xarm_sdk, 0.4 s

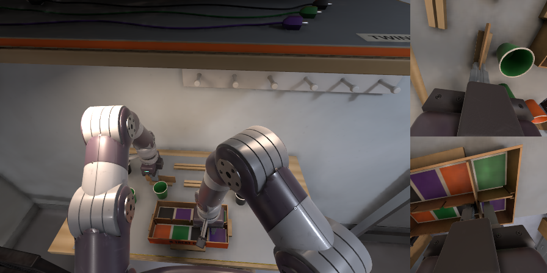R 297 11 48, 0 0 -100, 0 -100 0, 24. L 495 248 54, 0 0 -100, -100 0 0, 2. Base. Camera 25 7 766, 72 4 -70, 6 -100 0
right.set_servo_cartesian([297.0, 11.3, 48.0, 180.0, -0.1, -0.2])
right.set_gripper_position(218)
left.set_servo_cartesian([494.5, 247.7, 53.8, 179.8, -0.2, -90.3])
left.set_gripper_position(19)
base.move(0.0, 0.0, 0.0)

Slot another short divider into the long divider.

right.set_servo_cartesian([299.1, 10.0, 91.1, 179.9, -0.1, -1.2])
left.set_servo_cartesian([471.5, 236.6, 112.0, 179.6, -0.2, -79.7])
left.set_gripper_position(0)
base.move(-0.1, -0.2, 0.0)
